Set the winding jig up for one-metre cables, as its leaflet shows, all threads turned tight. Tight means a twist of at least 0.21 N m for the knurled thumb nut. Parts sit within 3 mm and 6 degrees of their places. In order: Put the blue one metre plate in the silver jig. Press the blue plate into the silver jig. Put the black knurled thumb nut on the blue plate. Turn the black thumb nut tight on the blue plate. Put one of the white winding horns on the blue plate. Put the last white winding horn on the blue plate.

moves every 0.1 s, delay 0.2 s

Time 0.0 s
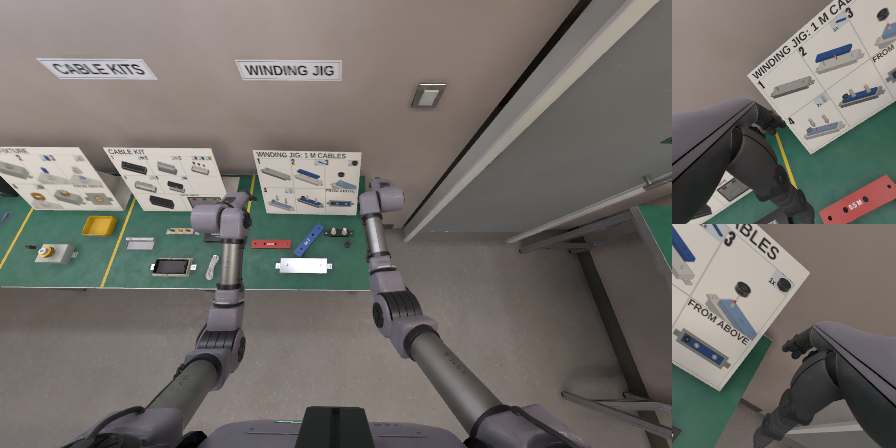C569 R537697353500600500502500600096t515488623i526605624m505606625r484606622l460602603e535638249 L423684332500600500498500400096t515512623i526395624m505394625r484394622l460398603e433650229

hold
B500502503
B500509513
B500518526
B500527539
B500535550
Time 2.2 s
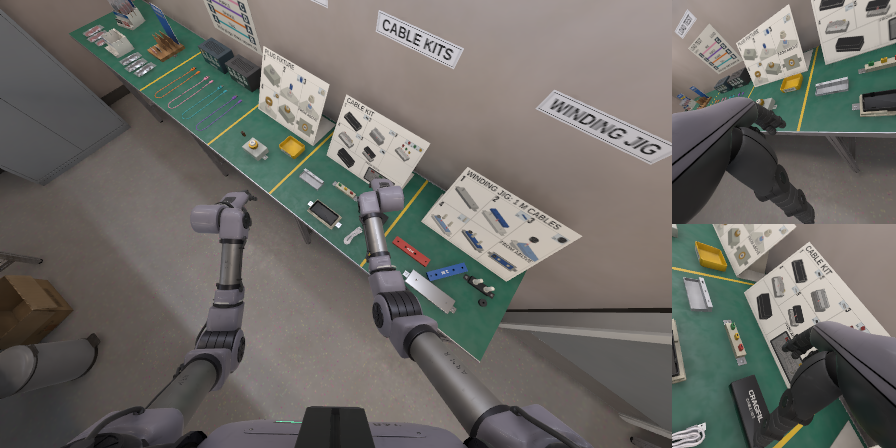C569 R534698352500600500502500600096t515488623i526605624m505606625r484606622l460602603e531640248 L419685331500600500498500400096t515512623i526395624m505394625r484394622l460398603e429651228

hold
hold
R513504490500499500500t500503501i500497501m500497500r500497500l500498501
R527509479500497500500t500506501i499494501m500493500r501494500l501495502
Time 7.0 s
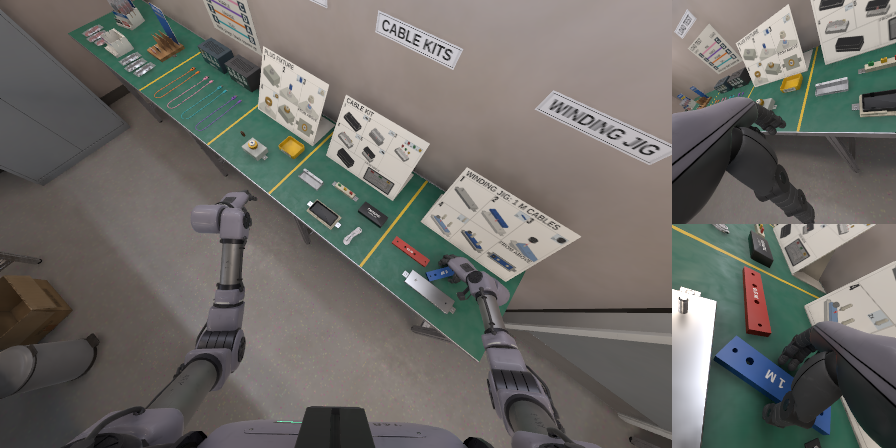C569 R613741288500600500472500596056t515511624i524582626m505582625r486583622l464583609e592645206 L420685331500600500498500400096t515512623i526395624m505394625r484394622l460398603e430652228

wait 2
Rt500503500i500497500m500497500r500497500l501497500
Rt500505500i500495500m500495500r500495500l501495500
Rt500505500m500495500r500495500l501495500
Rt500504500i500495500m500495500r500495500l501495500
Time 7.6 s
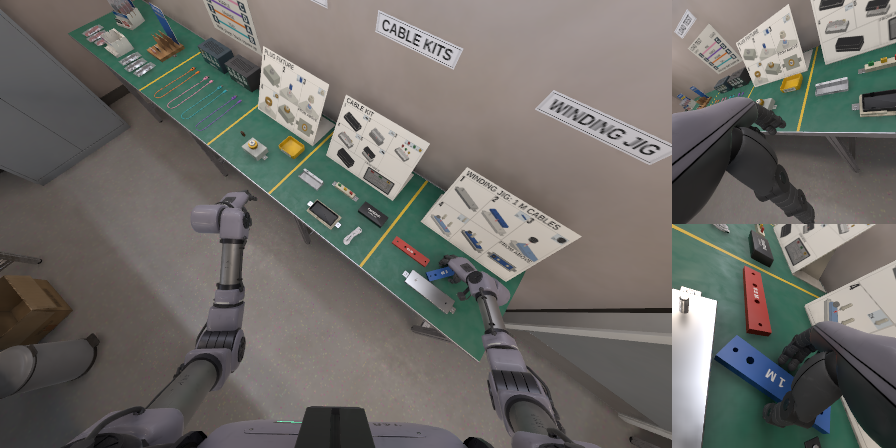C569 R614740288500600500473500596054t515512624i524581626m505581625r486581622l465581609e592645206 L420685331500600500498500400096t515512623i526395624m505394625r484394622l460398603e430651228

Rt500504500i499495500m500495500r500495500l501495500
Rt500504500i499495500m500495500r500495500l501495500
Rt500504500i499494500m500495500r500495500l501495500
Rt500504500i499494500m500495500r500495500l501495500
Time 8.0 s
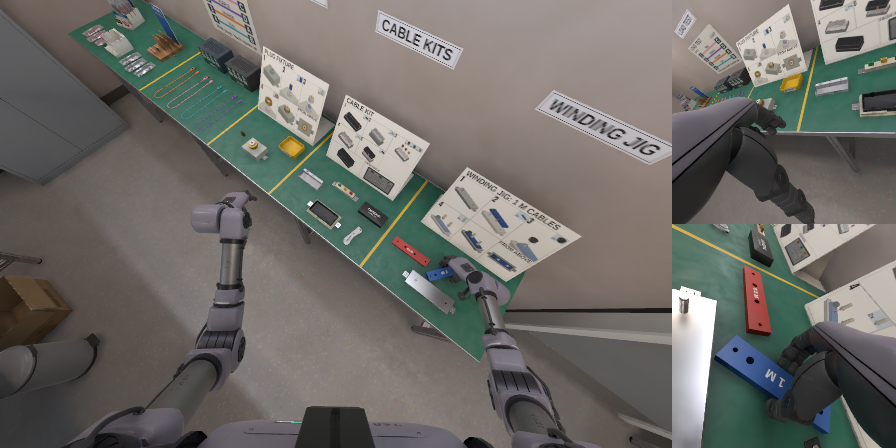C569 R614740288500600500473500596041t515518624i523574626m505574625r487574622l466574609e592645206 L420685331500600500498500400096t515512623i526395624m505394625r484394622l460398603e430651228

Rt500504500i499494500m500495500r500495500l501495500
Rt500502500i500497500m500499500r501494500l501495500
Rt501514497i499492498m500497499
Rt502527493i499487496m500494498r500496499
Rt503532489i499484495m500492497r500495498
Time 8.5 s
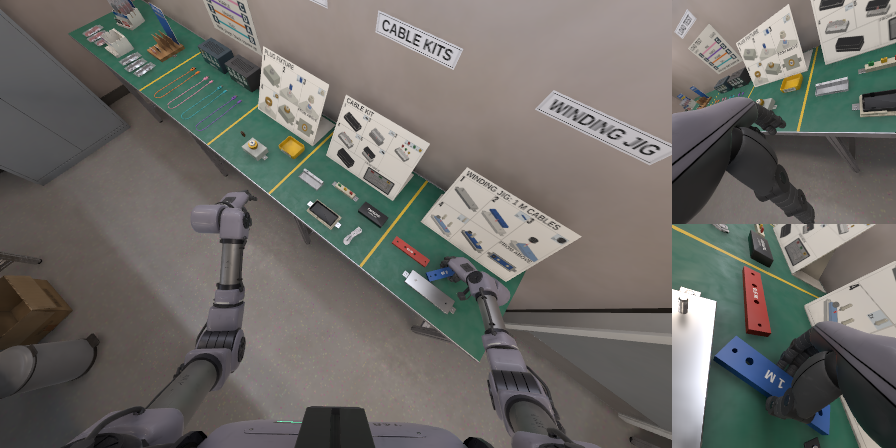C569 R614740288500600500473500596035t515520625i523570626m505570626r487568622l468567609e592645206 L420685331500600500498500400096t515512623i526395624m505394625r484394622l460398603e430651228

Rt502531490
Rt503532490i499482495m500491497l501498500
Rr500495499
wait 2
R500486500
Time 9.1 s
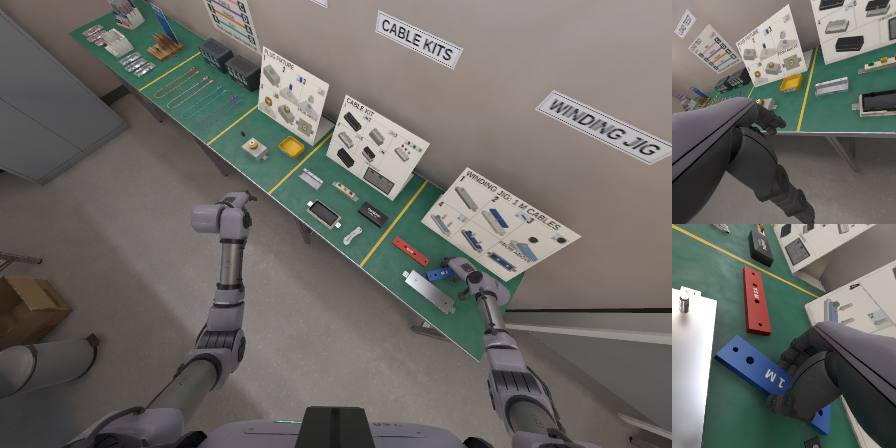C569 R614740288500600500473500596032t515522624i523570626m505569625r487569622l468564609e592645206 L420685331500600500498500400096t515512623i526395624m505394625r484394622l460398603e430651228

R500471499501498500500
R498465496501489500500
R493467493500477501500
R488478491500466501500
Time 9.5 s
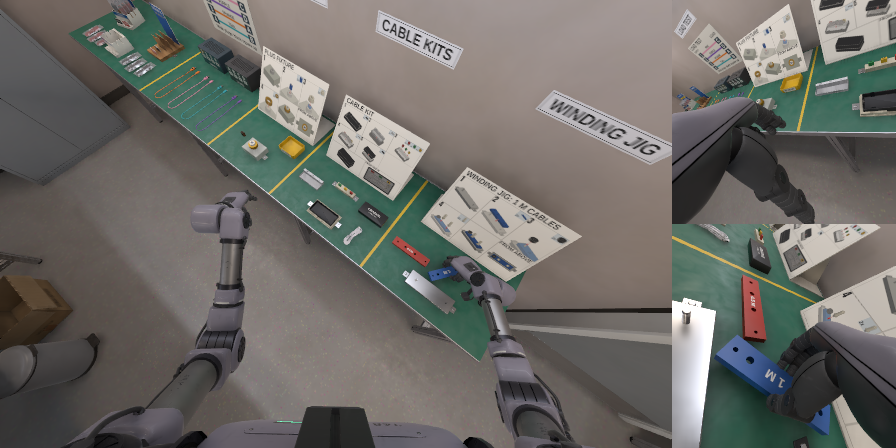C569 R614733287500600500470500595032t515522624i523570626m505569625r487569622l468564609e594644202 L420685331500600500498500400096t515512623i526395624m505394625r484394622l460398603e430651228

R485488488500457501500
R483495486500453501500
R484496486500453501500
R483497486500452501500
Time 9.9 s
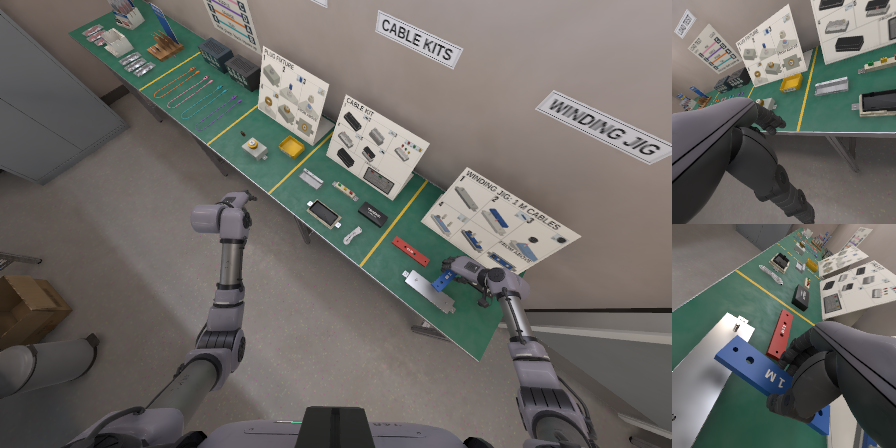C570 R608725282500600500427500568032t515522624i523570626m505569625r487569622l468564609e602639200 L420685331500600500498500400096t515512623i526395624m505394625r484394622l460398603e430651228

R483497486500452501500
R483497486499451500500
R484498486499452500500
R483498487499452500500
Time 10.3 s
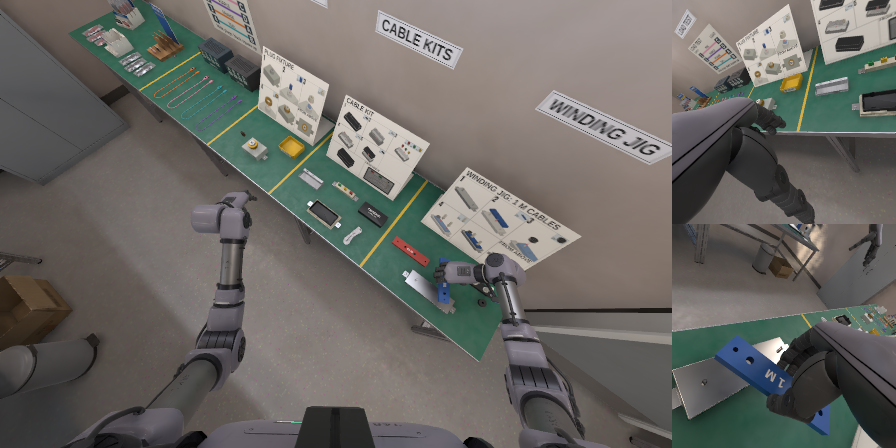C569 R602724276500600501400500506032t515522624i523570626m505569625r487569622l468564609e599641210 L420685331500600500498500400096t515512623i526395624m505394625r484394622l460398603e430651228

R483498486499453500500
R484500488499457500500
R486504489499462501500
R490511493499474501500
